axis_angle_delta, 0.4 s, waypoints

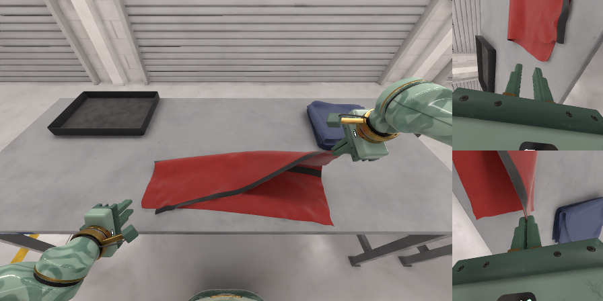R 461 -310 1018, 34 0 -94, 94 1 34, 2. L 350 283 896, 81 -1 -59, -59 0 -81, 20. Base. Head 0 49. Camera 139 0 1386, 66 0 -75, 0 -100 0

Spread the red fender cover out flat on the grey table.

right position: -3.2 -0.2 -2.4; rotation: -0.01 -1.00 -0.02 2.8; gripper: 0.0
left position: 0.0 0.0 0.0; rotation: 0.22 -0.90 0.37 0.1
base: 0.0 0.0 0.0
head: -0.2 0.0
